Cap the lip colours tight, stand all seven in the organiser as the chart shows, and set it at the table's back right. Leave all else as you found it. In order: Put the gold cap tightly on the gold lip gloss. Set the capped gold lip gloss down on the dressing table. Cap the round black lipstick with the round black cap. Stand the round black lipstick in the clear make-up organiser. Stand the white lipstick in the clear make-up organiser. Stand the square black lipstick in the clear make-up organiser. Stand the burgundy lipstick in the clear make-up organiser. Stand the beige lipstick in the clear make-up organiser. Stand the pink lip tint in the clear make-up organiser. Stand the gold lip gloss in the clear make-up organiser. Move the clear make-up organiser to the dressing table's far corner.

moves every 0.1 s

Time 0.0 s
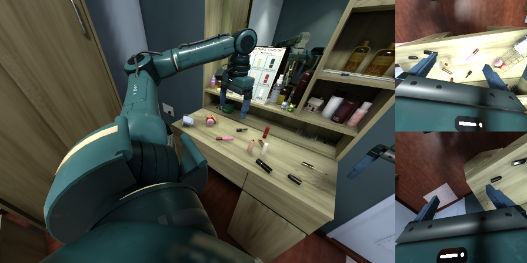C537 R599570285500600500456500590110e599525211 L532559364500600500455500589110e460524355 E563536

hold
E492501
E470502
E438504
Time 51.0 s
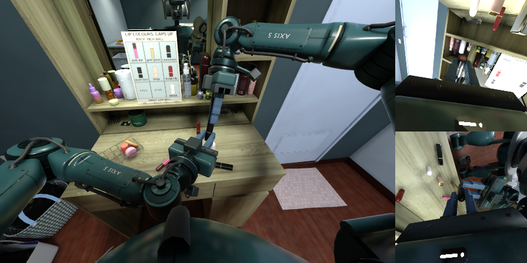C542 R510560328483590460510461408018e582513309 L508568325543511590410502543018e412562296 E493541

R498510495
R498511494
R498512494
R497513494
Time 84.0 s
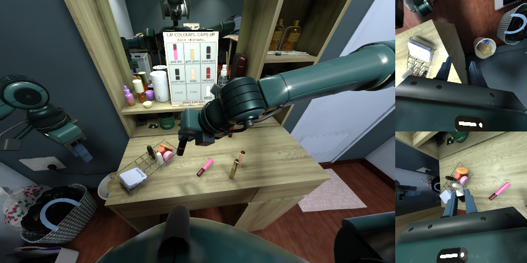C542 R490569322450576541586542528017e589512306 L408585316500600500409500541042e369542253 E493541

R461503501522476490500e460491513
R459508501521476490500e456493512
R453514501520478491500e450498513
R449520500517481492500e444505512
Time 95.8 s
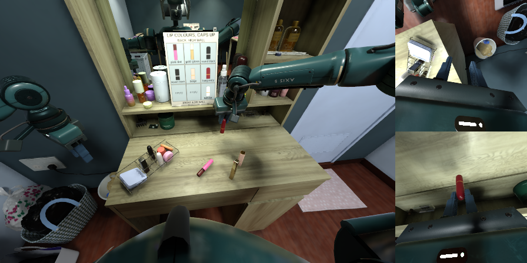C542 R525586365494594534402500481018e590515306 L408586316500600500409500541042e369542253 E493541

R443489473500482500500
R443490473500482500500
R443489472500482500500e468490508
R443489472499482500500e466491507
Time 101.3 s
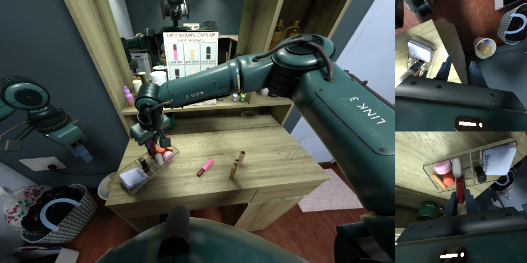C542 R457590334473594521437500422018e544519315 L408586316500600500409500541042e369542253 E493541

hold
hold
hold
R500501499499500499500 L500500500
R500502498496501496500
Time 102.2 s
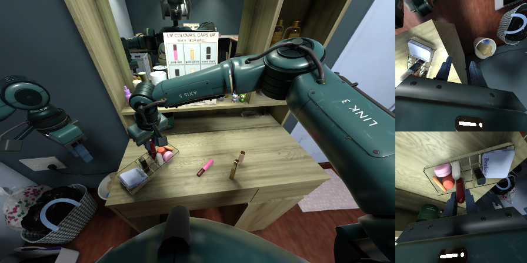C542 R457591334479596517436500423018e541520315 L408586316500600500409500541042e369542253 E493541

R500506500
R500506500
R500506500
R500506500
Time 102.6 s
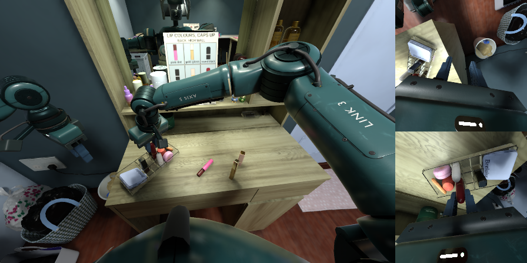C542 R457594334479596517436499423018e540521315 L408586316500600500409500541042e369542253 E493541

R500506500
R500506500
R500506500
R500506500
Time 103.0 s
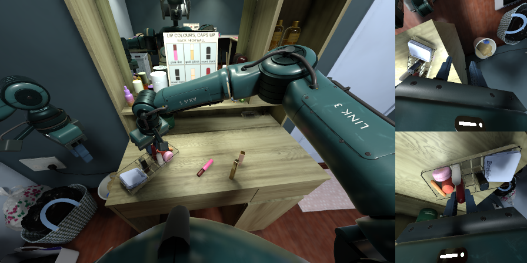C542 R457596334479596517436500423018e540523315 L408586316500600500409500541042e369542253 E493541

R500506500
R500506500
R500506500
R500506500
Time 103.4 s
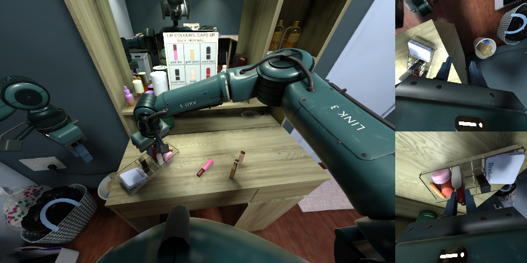C542 R457599334479596517436499423018e540524315 L408586316500600500409500541042e369542253 E493541

R500506500
R500506500
R500506500
R500506500
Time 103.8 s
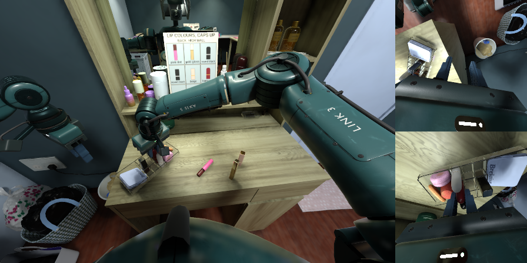C542 R457602334479596517436500423018e539525316 L408586316500600500409500541042e369542253 E493541

R500505500
R500500500
hold
hold
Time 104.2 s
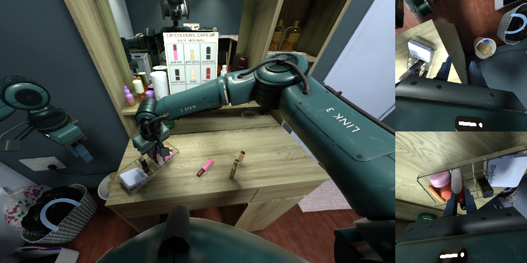C542 R457602334479596517436500423018e539526316 L408586316500600500409500541042e369542253 E493541

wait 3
R500500500500500500510
R500500500500500500505
hold
hold
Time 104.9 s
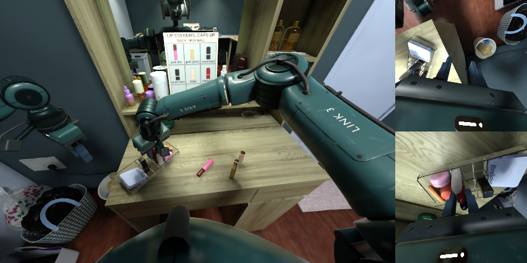C542 R457602334479596517436500423023e539526316 L408586316500600500409500541042e369542253 E493541

hold
R500492500
R501482500500500500519
R514476499499506499500
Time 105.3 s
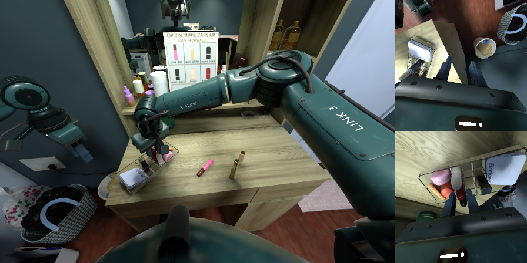C542 R457600334479596517436499423025e540524315 L408586316500600500409500541042e369542253 E493541

R530475499497513499500
R546480499496518499500
R556488499495522498500
R562494498494525498500e547485495
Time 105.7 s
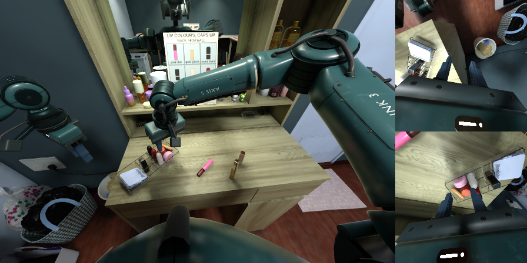C542 R474590333484597517419497441042e554516315 L408586316500600500409500541042e369542253 E493541

R562495498494525498500e548487492
R562495498494525498500e548491490
R562495497493525498500e548493487
R562496497493525498500e547494484
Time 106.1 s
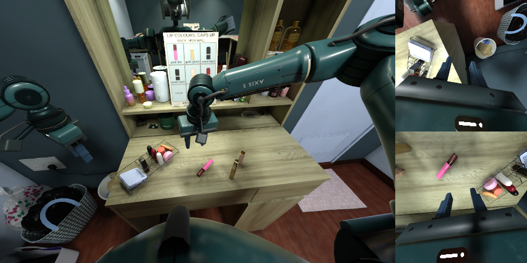C542 R500588332491599512404495474042e575512311 L408586316500600500409500541042e369542253 E493541

R562495498494525497500
R561495498494525497500
R561495497494525498500
R559497497494524498500e542504474
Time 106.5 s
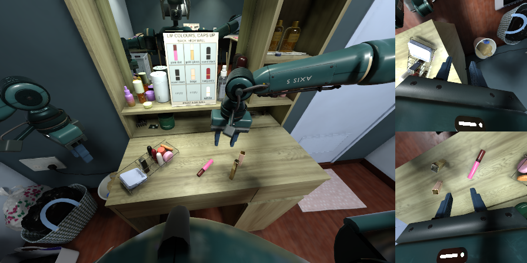C542 R526586331497600506401497510042e595512302 L408586316500600500409500541042e369542253 E493541

R555499497494522498500e536505474
R538506498496516498500
R518513499498508499500
R506512500
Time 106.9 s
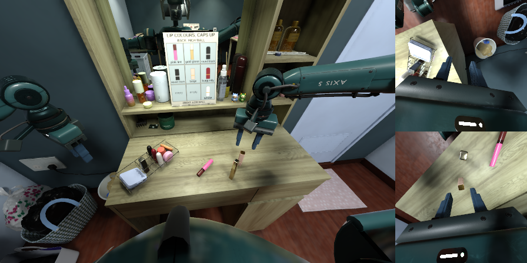C542 R542588330499600501406499533042e606514294 L408586316500600500409500541042e369542253 E493541

hold
R500501501
hold
hold
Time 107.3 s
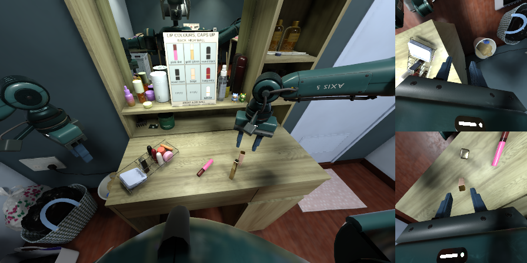C542 R543589330500600500406500533042e606515295 L408586316500600500409500541042e369542253 E493541

R500500500
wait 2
R499509500500502500492
R498518500500503499500
R498521500499503499500
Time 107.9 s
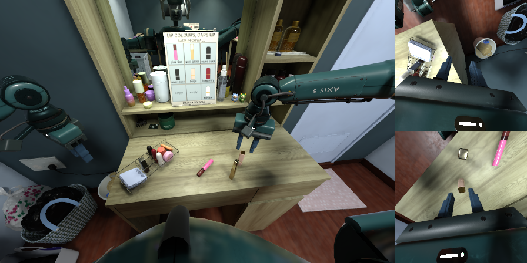C542 R542593330500600500406500535034e605516296 L408586316500600500409500541042e369542253 E493541

R499519500
R500517500
R500514500
R500508500
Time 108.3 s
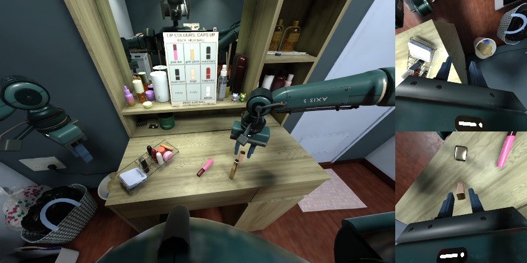C542 R542600330501600499407501537034e604519298 L408586316500600500409500541042e369542253 E493541

R500503500
hold
R500500500500500500466
hold
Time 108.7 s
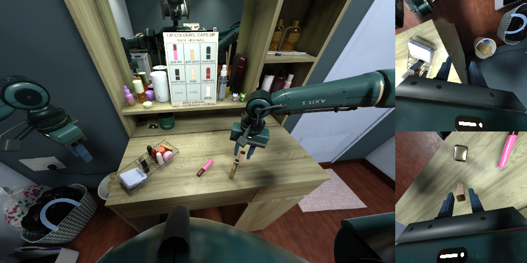C542 R542601330501600499407501537030e604519298 L408586316500600500409500541042e369542253 E493541

hold
hold
hold
hold
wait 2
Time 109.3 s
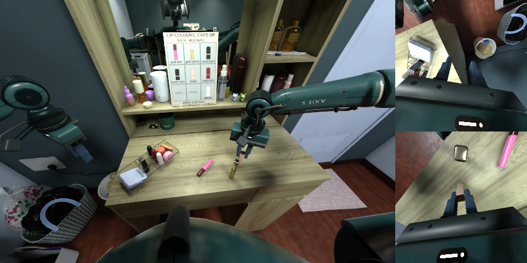C542 R542601330501600499407501537018e604519298 L408586316500600500409500541042e369542253 E493541

R500489500 L494500499
R497479500 L488500498
R482472499500502500500 L482500498
R465472499500504500500 L479500498
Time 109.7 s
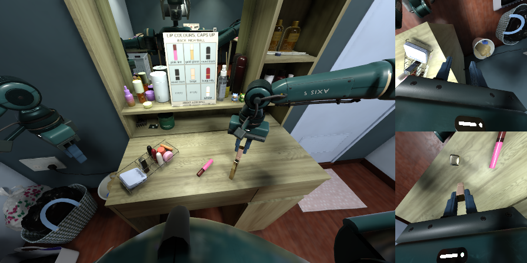C542 R537592330500600500408500539017e603517298 L403586316500600500409500542042e368542251 E493541

R450477499500505500500 L477500498
R442485498500506500500 L479500497
R439489498500506500500e448487521 L482500497
R439488498501506501500e447488517 L487500498
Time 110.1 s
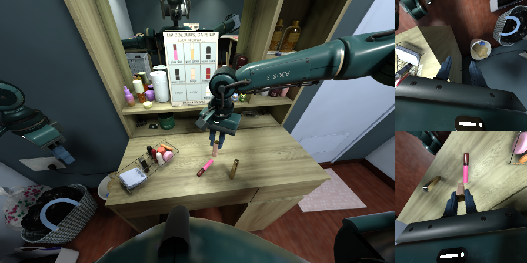C542 R513585329501600499411501546017e584510307 L394586314500600500409500542042e367542246 E493541

R439487498501506501500e446491513 L493500499
R439489498500506501500e445494510
R439489498500507501500
R438488498501507501500
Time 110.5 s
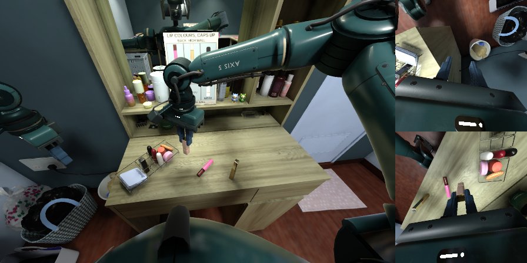C542 R486580328500600500416500555017e560508311 L393586314500600500409500541042e367542245 E493541

R439488499501506500500 L500500500
R439489499500506500500
R441490498500506501500
R447493498501505501500
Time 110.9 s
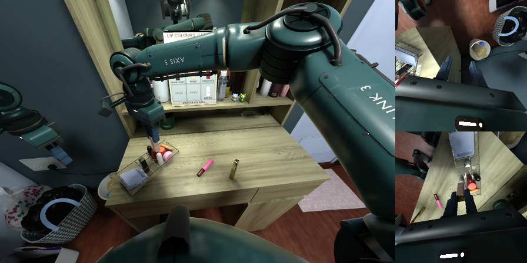C542 R461576328500600499421500562017e536510310 L393586314500600500409500541042e367542245 E493541

R465503499501503501500
R484512501e483506496
R496511502
hold
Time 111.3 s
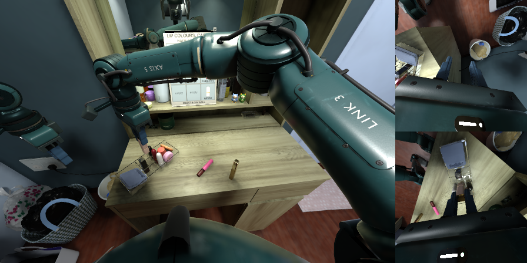C542 R454579327499600500423499563018e526513307 L393586314500600500409500541042e366542245 E493541

R500501500
hold
hold
R501510499500501500500
R501520499
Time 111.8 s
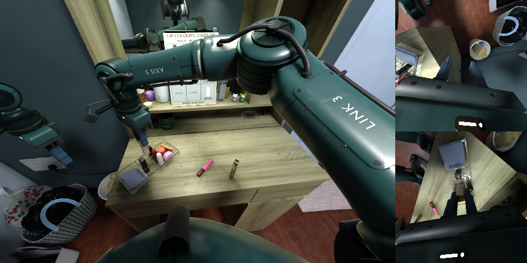C542 R454582327499600500423499564018e526514308 L393586314500600500409500541042e366542245 E493541

R501526499499501499500
R500527500
R500525500
R500521500
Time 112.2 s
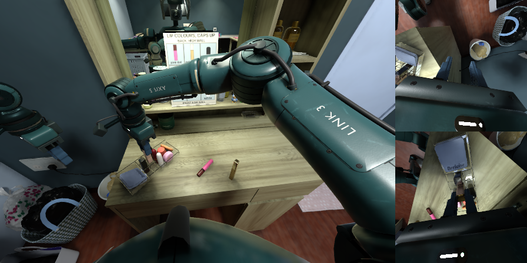C542 R454592327500600499423501564017e525519309 L393586314500600500409500541042e367542245 E493541

R501519500
R501518500
R500514500
R500510500
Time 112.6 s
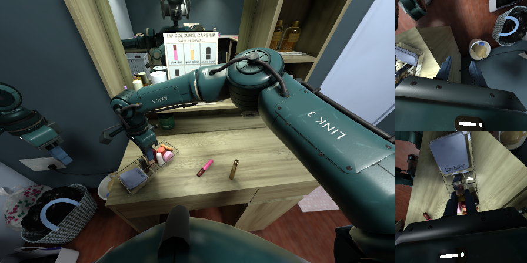C542 R454599327500600499423501564018e524523310 L393586314500600500409500541042e366542245 E493541

R500505500
R500502500
hold
hold
R500500500500500500510
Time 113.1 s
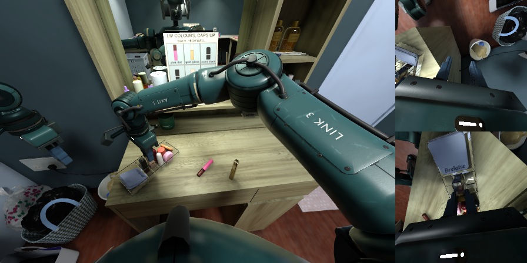C542 R454600327500600499423500564018e524524310 L393586314500600500409500541042e366542245 E493541

R500500500500500500505
R500498500
R500489500
R503478499501500500517
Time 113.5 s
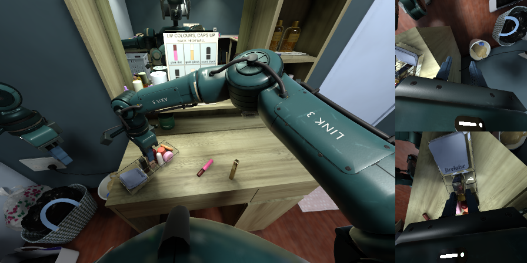C542 R454599327500600499423501564023e524523310 L393586314500600500409500541042e367542245 E493541

R517471495506500495500
R534470490512500490500 L500500500
R549481485518499486500e514452484
R558495482521499483500
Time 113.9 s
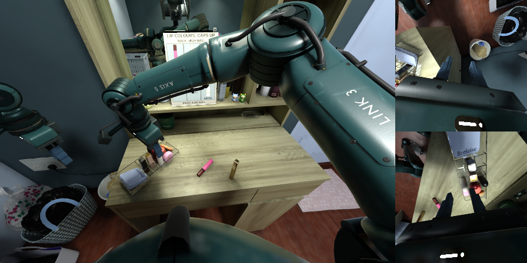C542 R464588324509599512423499564040e530507307 L393586314500600500409500541042e367542245 E493541

R562507481522499481500
R562513481522499481500e492480484
R556521483520499482500e489502497
R547527487517499486500e489522510
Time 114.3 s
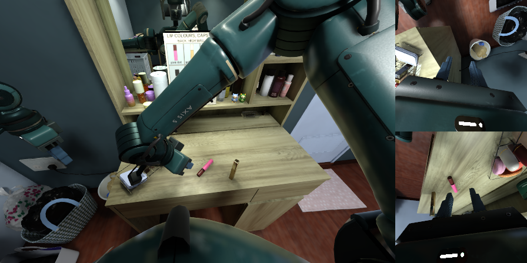C542 R489591316533585542422499562040e529499301 L393586314500600500409500541042e367542245 E493541

R530527494511500491500e495530517
R515521500e501527516
R506512503e504519511
R502505502e505511507
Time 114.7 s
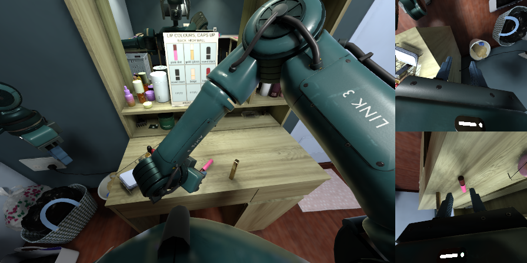C542 R500601315541574552422500562040e528509307 L393586314500600500409500541042e367542245 E493541

Re503506504
hold
hold
hold
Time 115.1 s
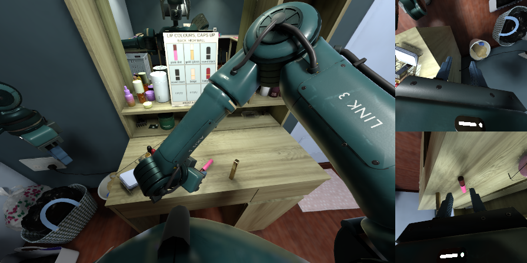C542 R500602315541575552422500562040e529511308 L393586314500600500409500541042e367542245 E493541

R501508504500500500492e501512505
R502516508500501499500e505522511
R504519509500502499500e504522510
R504516508
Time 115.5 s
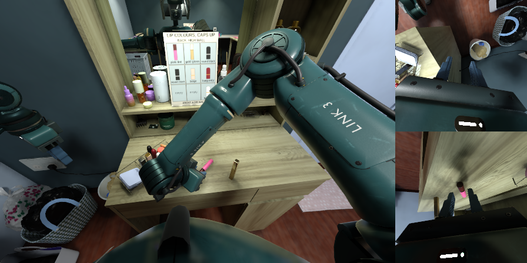C542 R501608318543574552423501564032e530517311 L393586314500600500409500541042e367542245 E493541

R504514506
R504513505e505514506
R502508503
R501503501
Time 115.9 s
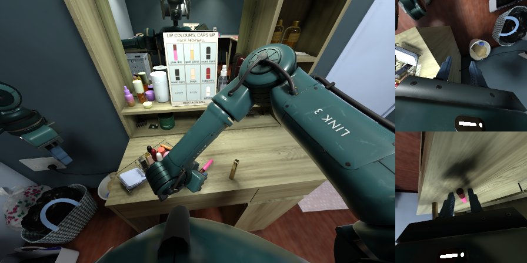C542 R503612319543574552423500564032e531522313 L393586314500600500409500541042e366542245 E493541

hold
R500500500500500500468
hold
hold
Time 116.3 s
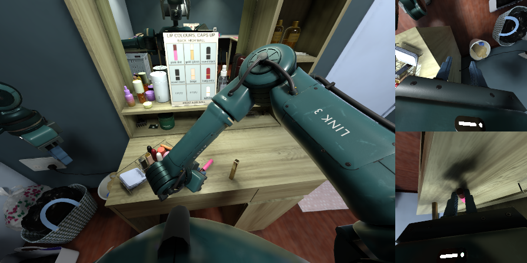C542 R503612319543574552423500564015e532522313 L393586314500600500409500541042e367542245 E493541

hold
hold
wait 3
R500489500
R499477500500501502500
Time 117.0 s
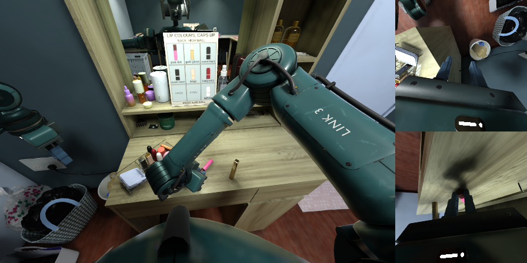C542 R503611319543574552423500564015e532521313 L393586314500600500409500541042e367542245 E493541

R491467500498505509500
R481462501496510516500
R473463502495514522500
R468468503494517526500
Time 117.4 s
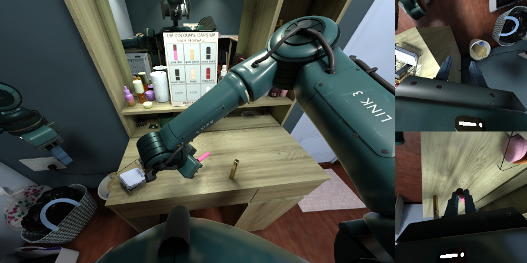C542 R496596320532584543433488573015e542513313 L393586314500600500409500541042e367542245 E493541

R465474503494518528500
R465477503494517528500
R465479503494517528500
R464480504493517528500
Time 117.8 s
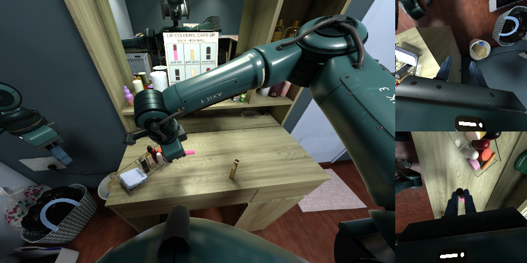C542 R483586321508595531458475587015e551513314 L393586314500600500409500541042e367542245 E493541

R464481503493517528500
R464480504494518528500
R465480505494518528500e510506502
R465481505494517528500
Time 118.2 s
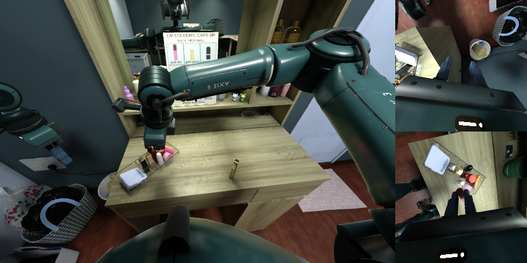C542 R466577323472593524498475597015e556517315 L393586314500600500409500541042e366542245 E493541

R465484505494517529500
R465487505494517529500
R465490506494517528500
R467494506494517527500
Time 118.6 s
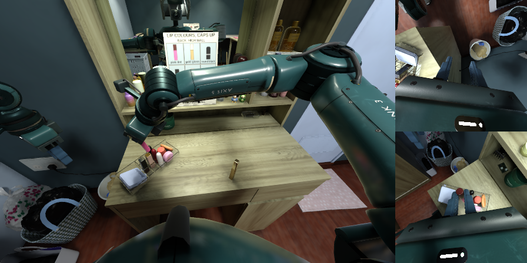C542 R451571326443577527530490595015e557523317 L393586314500600500409500541042e366542245 E493541

R478504504496511519500
R490513501498505509500
R496511500499502503500
R499505500
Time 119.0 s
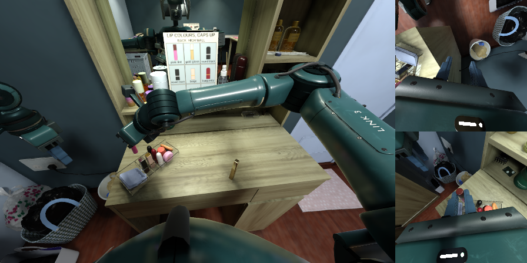C542 R445574327433567531542500591015e556530318 L393586314500600500409500541042e366542245 E493541

R500501500
hold
hold
R500510500
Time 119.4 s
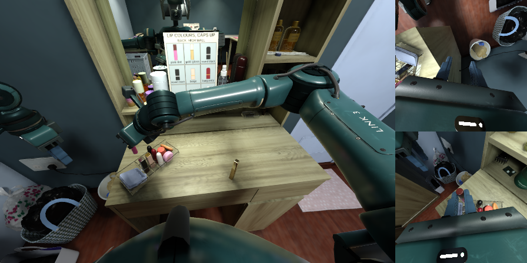C542 R445574327433567531542500591015e556530318 L393586314500600500409500541042e367542245 E493541

R500520500500499498500
R500527500
R500527500e497512501
R500525499
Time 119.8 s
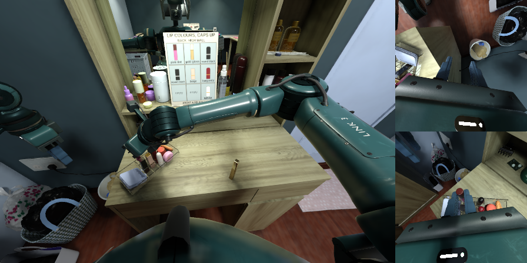C542 R445584327434568530541500591015e555535319 L393586314500600500409500541042e367542245 E493541

R500521500
R500519500
R500518500
R500515500
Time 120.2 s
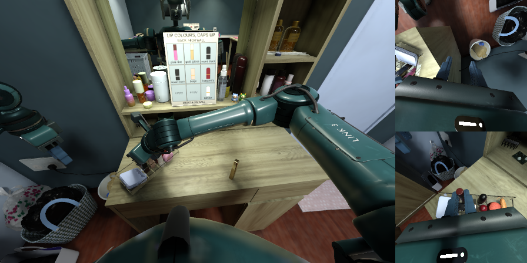C542 R445593326434569530541500591015e555541319 L393586314500600500409500541042e367542245 E493541

R500510500
R500505500
hold
hold
R500500500500500500510
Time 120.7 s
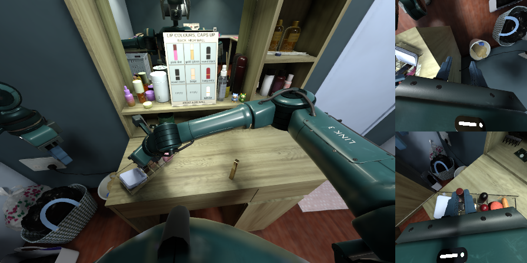C542 R445595327434568530541500591015e554543319 L393586314500600500409500541042e367542245 E493541

R500500500500500500505
hold
hold
R500498500
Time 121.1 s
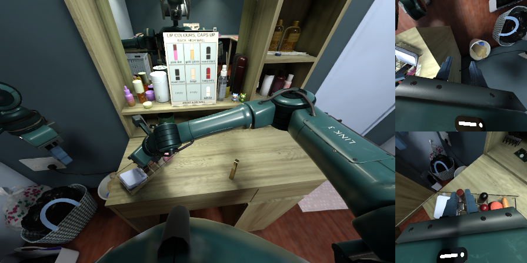C542 R445595327434568530541500591020e554543319 L393586314500600500409500541042e367542245 E493541

R500488500
R504478500500501499519e504481500
R523475497497503495500e515472499
R543478494493505490500e528468497
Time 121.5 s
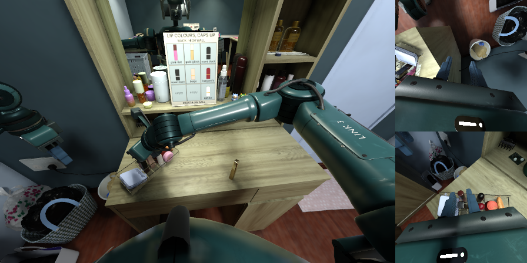C542 R446589326435569530542499591025e557537319 L393586314500600500409500541042e367542245 E493541

R558485492491506487500e537471494
R566491491490506485500e541475491
R569495490489507484500e542478488
R570495490488508483500
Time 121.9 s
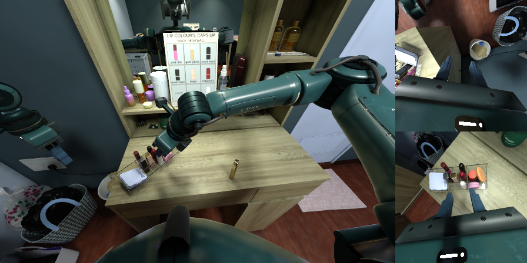C542 R471583323452584526550503587039e574526315 L393586314500600500409500541042e367542245 E493541

R570495489488507483500
R570494489489507483500
R570494489489507483500
R569494489489507483500
